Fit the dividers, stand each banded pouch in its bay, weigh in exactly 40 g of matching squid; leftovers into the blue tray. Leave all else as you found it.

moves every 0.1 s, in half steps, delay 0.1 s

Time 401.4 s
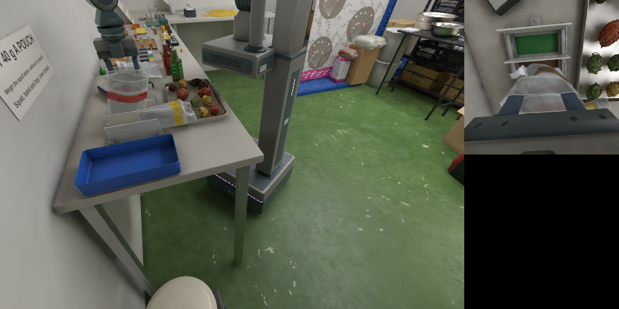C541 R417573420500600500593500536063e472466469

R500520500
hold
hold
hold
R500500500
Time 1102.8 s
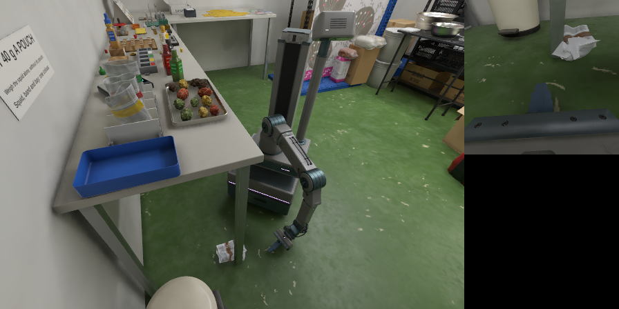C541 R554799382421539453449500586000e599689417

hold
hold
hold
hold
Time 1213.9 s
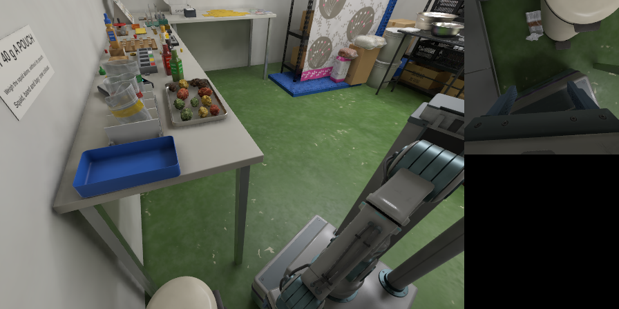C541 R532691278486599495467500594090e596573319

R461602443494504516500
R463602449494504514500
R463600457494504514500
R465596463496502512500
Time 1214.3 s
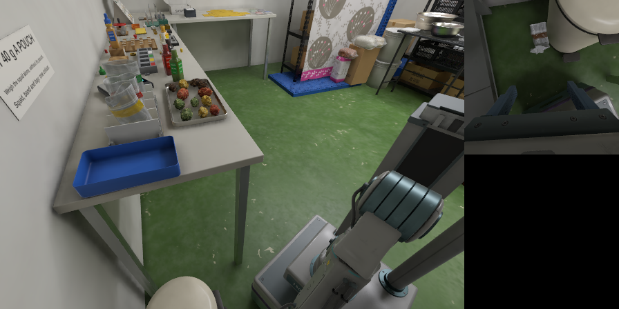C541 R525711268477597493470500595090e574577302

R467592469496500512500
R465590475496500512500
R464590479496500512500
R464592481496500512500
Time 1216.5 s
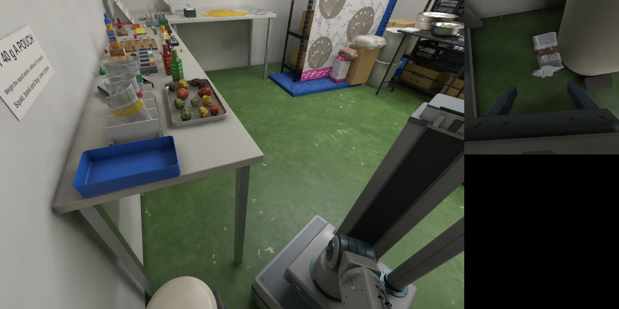C541 R509758258459590487471501596090e562626240

hold
hold
R500500500500502500500
R498500500498506500500
R496502502496514500500
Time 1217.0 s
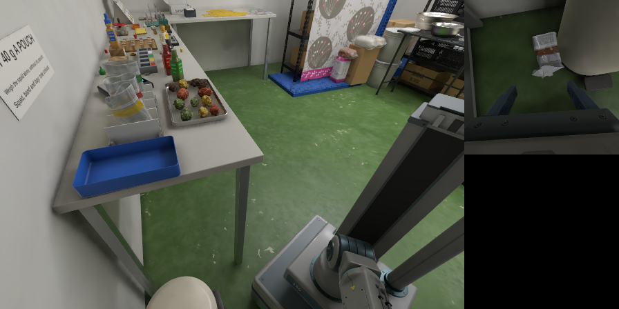C541 R509758258459590487471501596090e562626240

R492504504492524498500
R490506504490532498500e492504502
R486506506486542498500e490504502
R486508508484550498500e490506502
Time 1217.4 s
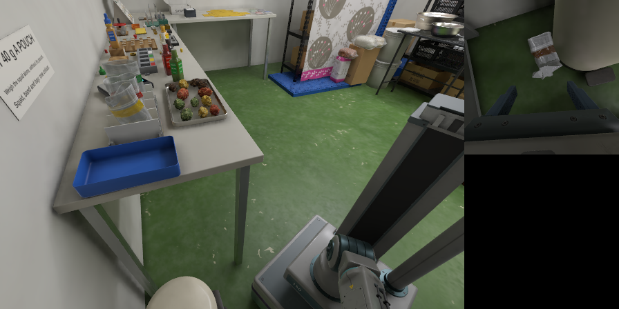C541 R507758258458590489486506599090e560626241

R484510512482558498500e486506504
R480512515480568495500e482506506
R479516521476576495500e476506507
R500504500500500498500e500500500 B500500500
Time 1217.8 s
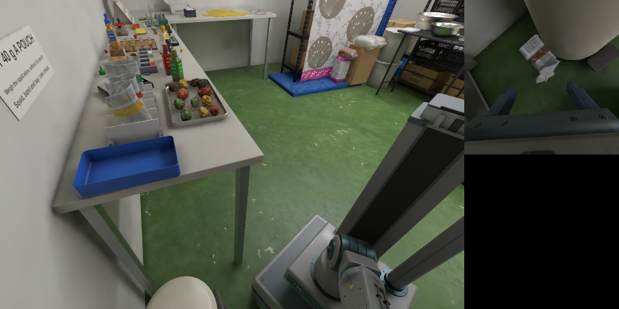C541 R506759258456590493523518595090e559627241

R500504500 B500500499
hold
hold
R496502504
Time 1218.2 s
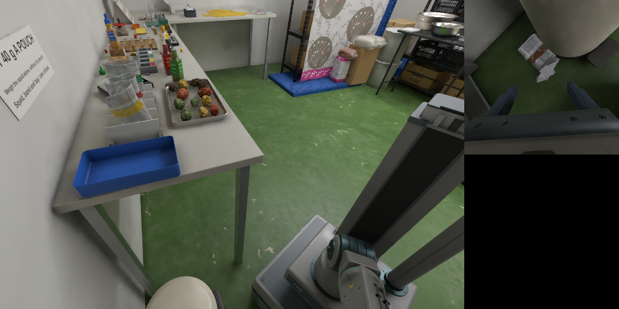C541 R506760258457590493523518596090e560626241

R500502500 B500500500
R504500504
R510498510
R512498512
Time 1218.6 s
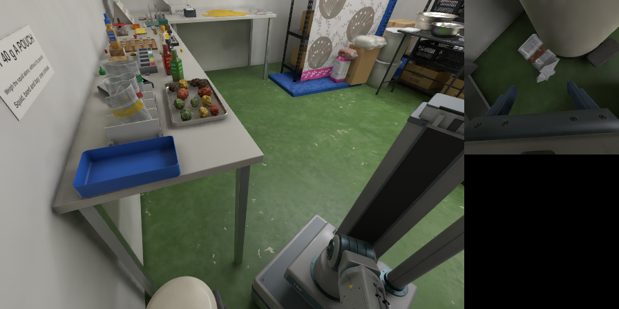C541 R506759258457590493523518595090e560626241

R510498508
R506500502500498500500
hold
hold
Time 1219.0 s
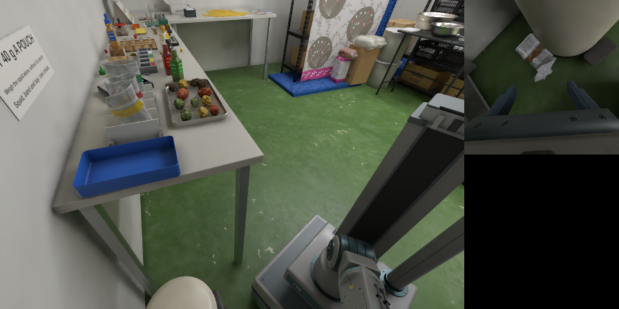C541 R508759260457590493523518596090e560626241

B500500500
R500500500500502500500
R500498504498508500500
R500494510496520498500
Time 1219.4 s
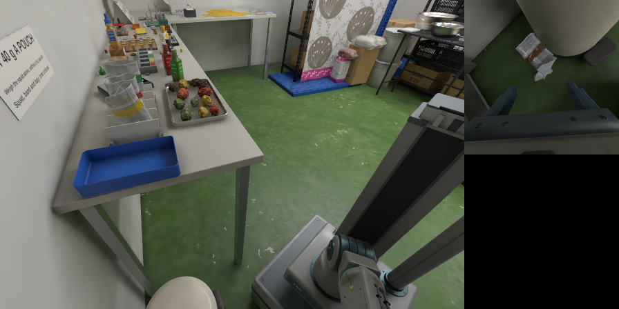C541 R508759260457590493523518596090e561626241

R499490520492534498500e498488508
R499486526488546498500e498486510
R499484534486558498500e498482512
R501482538484570498500e493476518
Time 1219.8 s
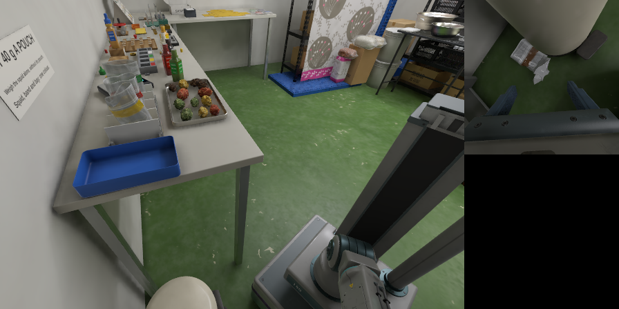C541 R508757263457590498543523587090e560624242

R507480542482580497500e495474520
R511478546480586497500e495470522
R515476548480592499500e495470524
R519476547480596501500e495470524
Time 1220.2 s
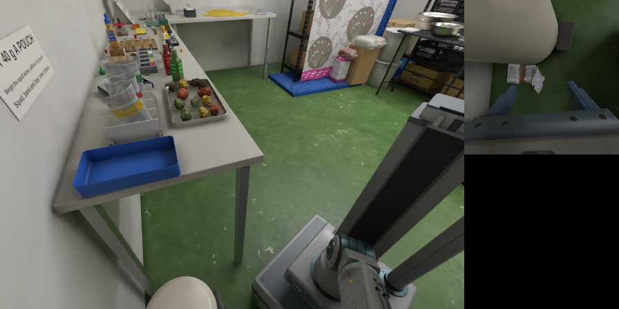C541 R509753272461591509582530549090e559618246

R523476545480598501500e495470526
R527478545482596503500
R527478539484592504500
R529480533486586504500
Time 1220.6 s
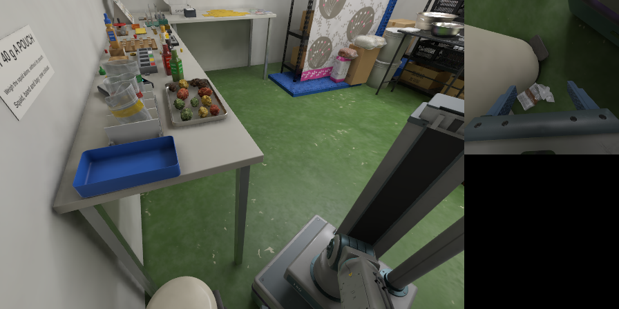C541 R514748281469593520592534483090e558612251

R529482529488580504500
R527486525490570504500
R523488519494558504500e500484516
R518490513496544502500e500488514
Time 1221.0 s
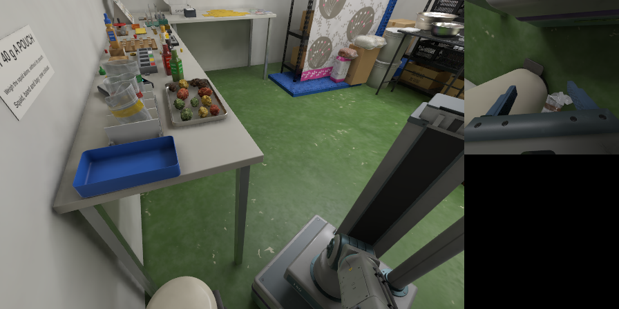C541 R519745287480594526566533433090e558607256

R512492508498530502500
R506496506498518502500
R504498502
hold
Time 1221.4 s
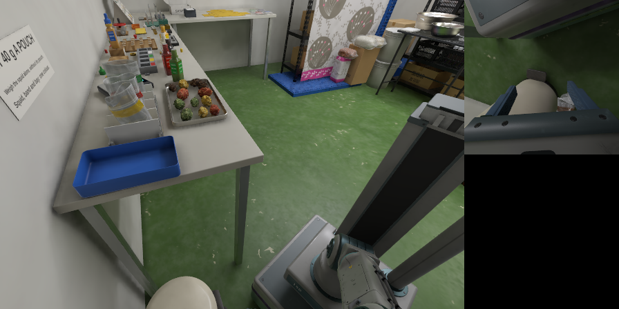C541 R522743289485595528548532418090e558605258

hold
hold
R498502500500502500500
R494508492498510502500
R485520476492526506500
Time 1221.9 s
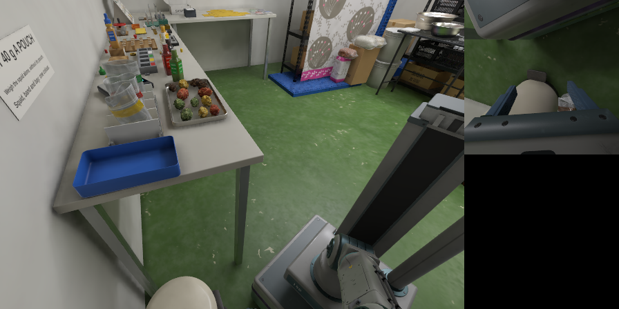C541 R522744289485595528547532418090e558605258

R475538455486548510500
R466558435480572511500
R464576417476590513500
R467586403472602511500e436568488
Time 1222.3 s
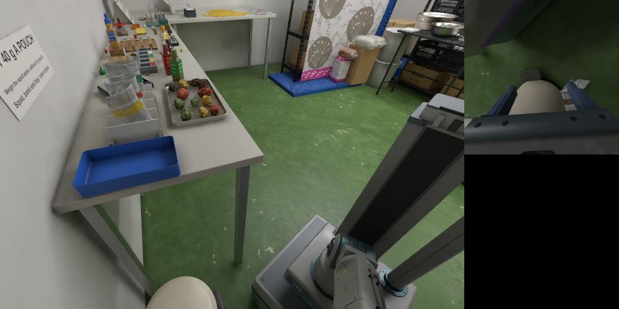C541 R517752279488597523509524403090e553611255

R471588395468606507500e432570498
R475584395468604501500e434568504
R483574405472594497500e444562506
R488556424476576495500e456548511
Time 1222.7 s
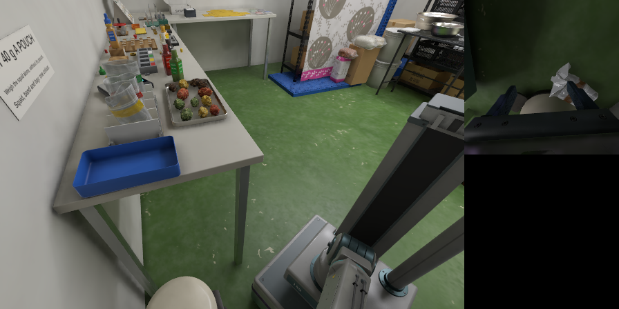C541 R511770258497600509441505420090e541626253

R491534448484552496500e468532511
R497516472490526498500e482514509
Re492502506
hold
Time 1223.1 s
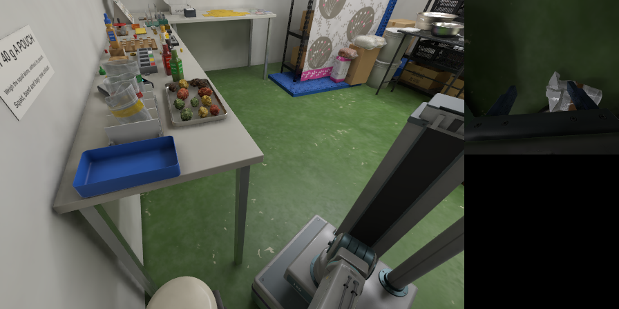C541 R510777249500600500418500442090e534634254

hold
R498502500500500500460
R486518500
R474534499
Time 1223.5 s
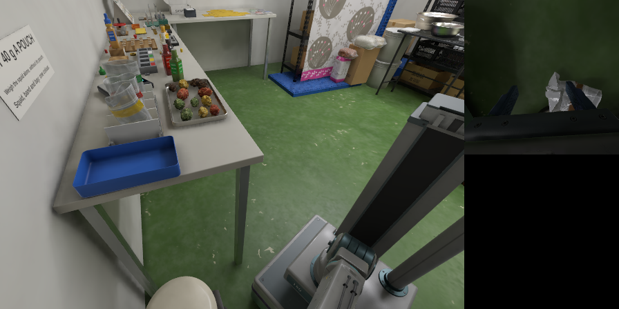C541 R510777249500600500418500442084e534634254

R466544501
R464546499
R466546497
R468546497
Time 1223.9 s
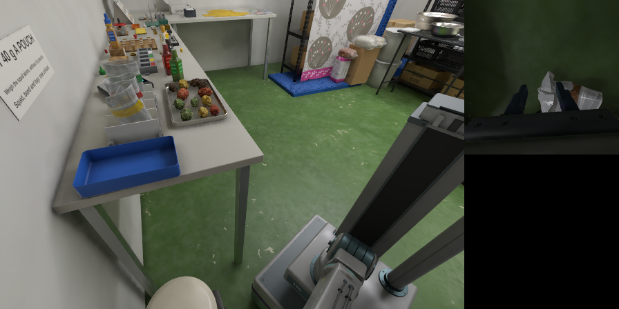C541 R503786249500600500418500442050e531643253

R476544499
R486544502
R496542500
R498542500
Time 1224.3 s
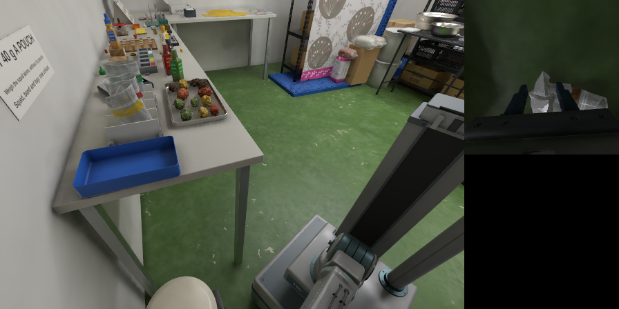C541 R499794249500600500418500442050e528653253

R500540500
R500540502
R500540502
R498538502
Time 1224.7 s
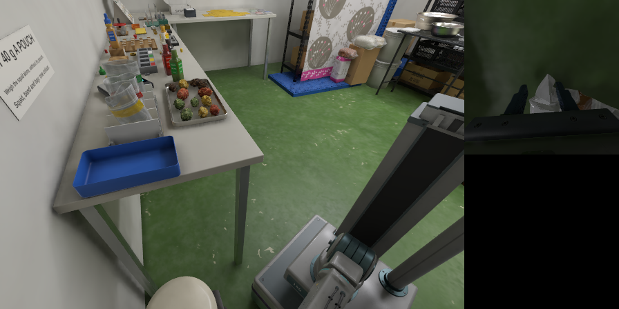C541 R498803249500600500418500442050e526660253

R500526500
R500510500
hold
R500498500500500500460
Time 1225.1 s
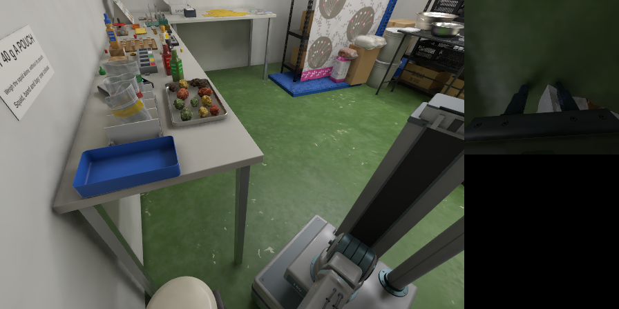C541 R498808249500600500418500442050e525666254

hold
hold
hold
hold
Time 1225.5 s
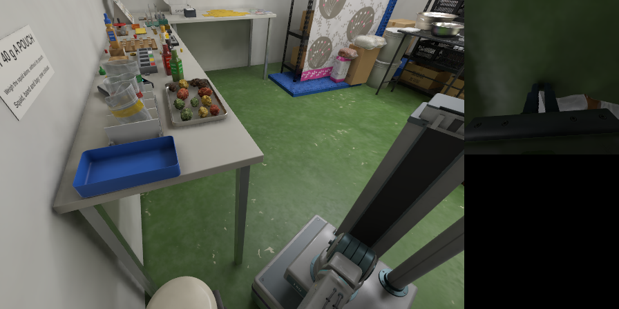C541 R498808249500600500418500442009e525666254

hold
hold
hold
hold
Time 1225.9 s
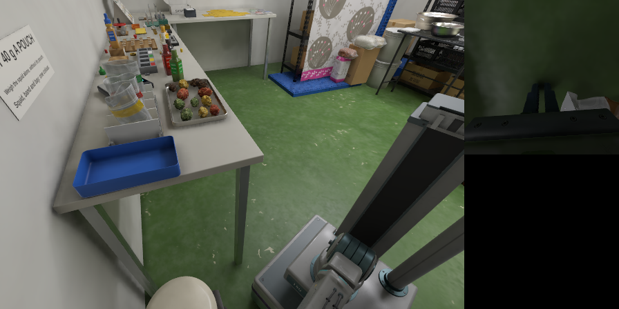C541 R498808249500600500418500442009e525666254

hold
hold
hold
hold
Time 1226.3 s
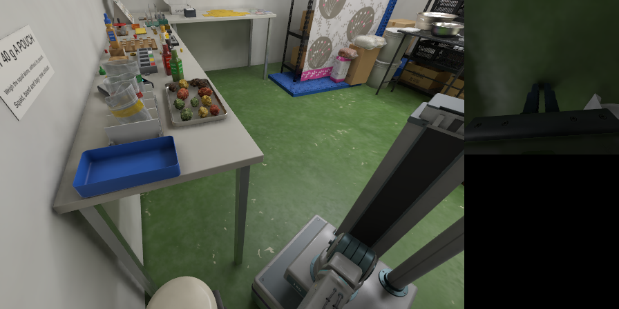C541 R498808249500600500418500442009e525666254

hold
R502498488500486500500
R503496478500474500500
R503496470500468500500
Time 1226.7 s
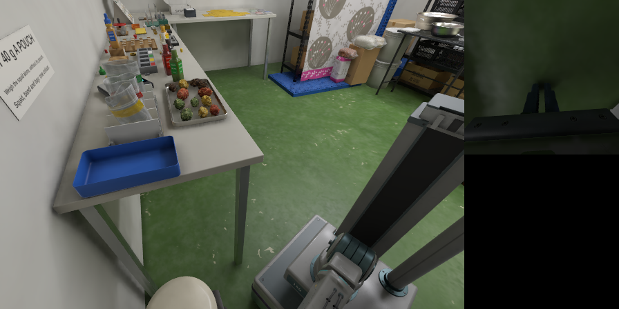C541 R498808248500600500420500440009e526666253

R503496472500466500500
R501498472500464500500
R495496476500462500500
R493498480500460502500
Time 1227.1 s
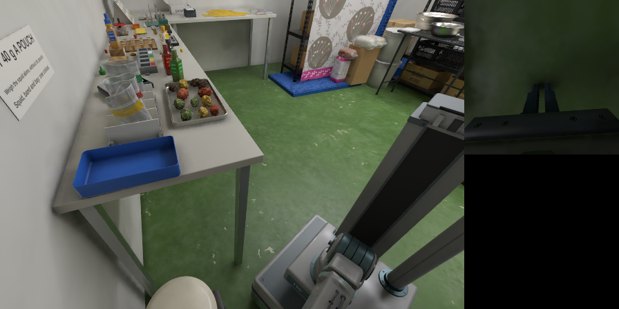C541 R499807242500600500439500420009e528666251

R492498486500460502500
R494500490500460500500
R492500492500460500500
R490500492500458500500
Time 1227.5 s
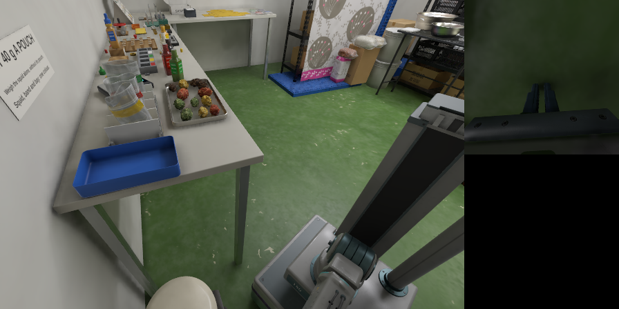C541 R497806239500600500465500406009e528666251

R488498492500458500500
R488498492500460500500
R488500492500460500500
R486500492500460500500
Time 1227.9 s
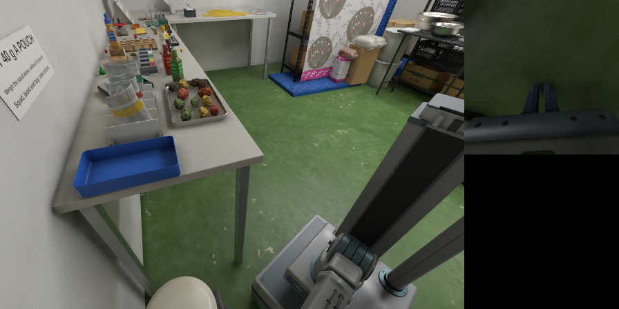C541 R495806237500600500493500400009e527667252

R486500492500458500500
R486500492500458500500
R488500494500460500500
R488500494500460502500
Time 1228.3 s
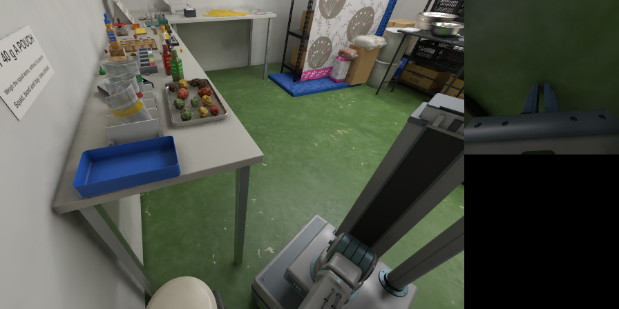C541 R492807235500600500523500403009e526668253

R488498492500462502500
R492500494500474500500
hold
hold
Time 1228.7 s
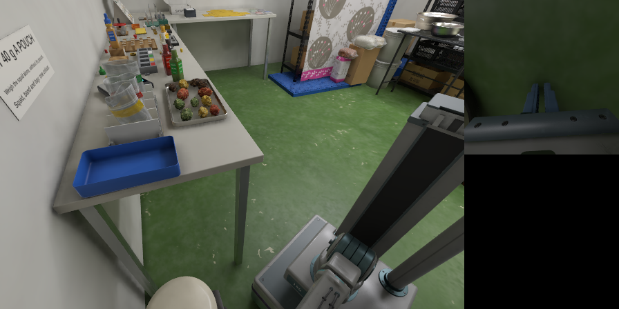C541 R491806234500600500543500410009e524669255

hold
R496474502500506500540
R492448502500510500540
R486428500500512500540
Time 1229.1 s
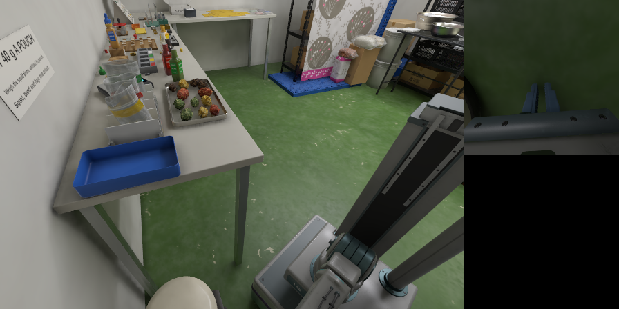C541 R490803234500600500541500409027e524668255

R488430502500512500514
R488426502500514500500
R490426502500514500500
R488426502500512500500
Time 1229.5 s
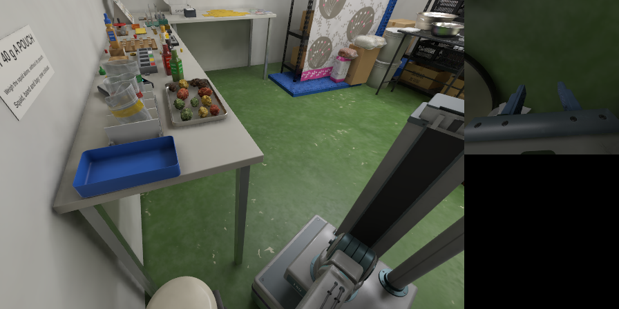C541 R488789234500600500533500406057e525655256

R488426502500512500500
R488426502502514500500
R488426502502514500500
R490434502500512500500
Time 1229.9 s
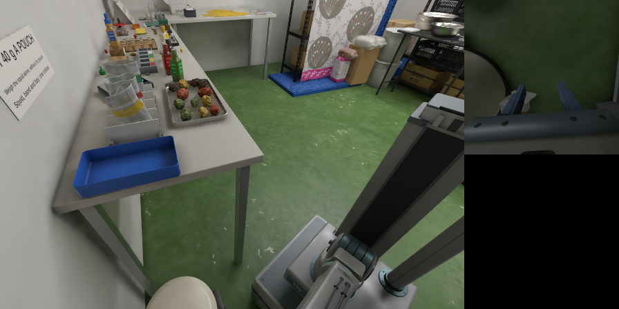C541 R485775235499600500525500403057e527643257

R490442502500510500500
R494466502500506498500
hold
R500500502
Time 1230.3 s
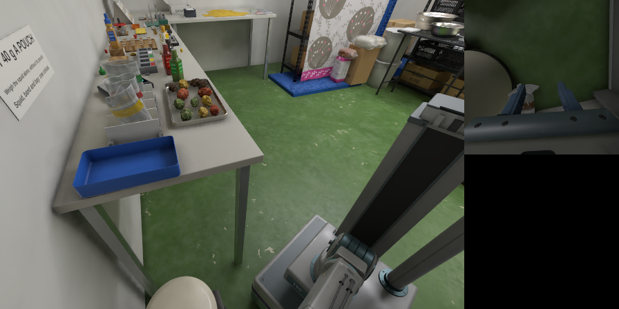C541 R484764235500600500518500402057e530634258

hold
R498502500500502500500
R490512500500516500500
R482522501500530500500
R476530503500538500500
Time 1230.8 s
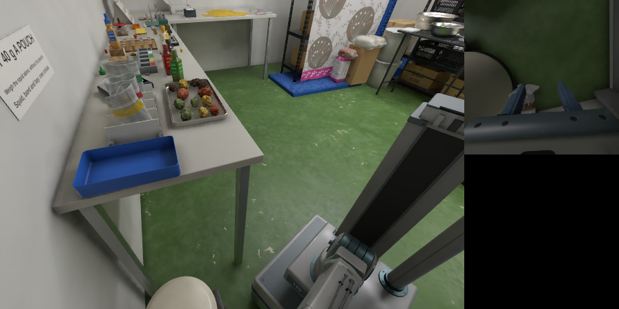C541 R483765235500600500514500401057e530635258

R474530503500540500500
R476530501500540500500
R476528501500540500500
R476528501500540500500
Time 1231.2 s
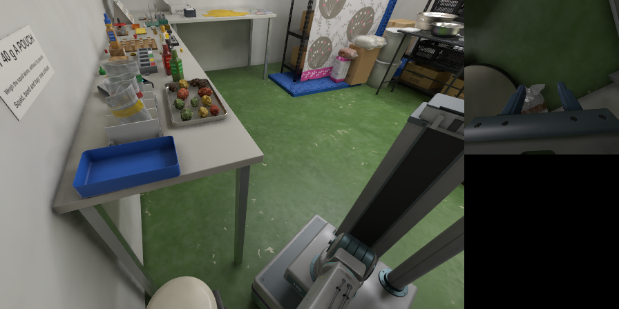C541 R478771236500600500487500401057e528643256

R476530503500540500500
R476530503500540502500
R474528503500540502500
R476528501500540500500
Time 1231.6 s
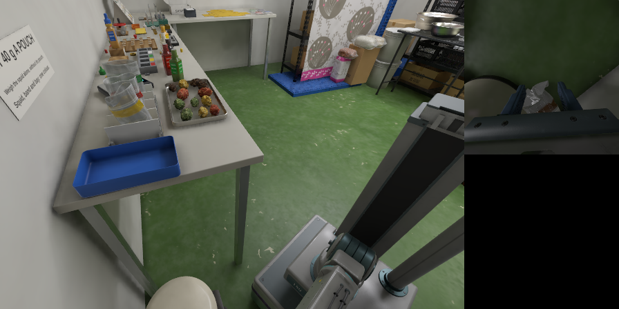C541 R473777236500600500459500409057e526651255

R476530501500540500500
R476530503500538500500
R476528503500538500500
R476528503500540500500
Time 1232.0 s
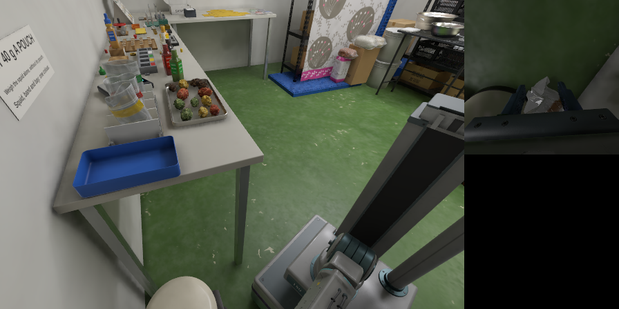C541 R468783237500600501435501424057e525660254

R476526501500538500500
R484518502500524500500
hold
hold
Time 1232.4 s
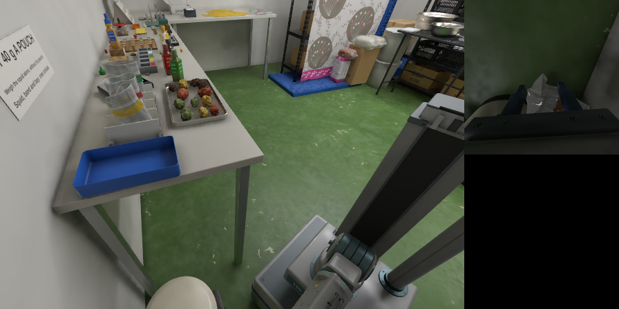C541 R464787237501600501419501441057e524669255

hold
R500520500508504506492
R498538502516508512500
R500552502522510515500
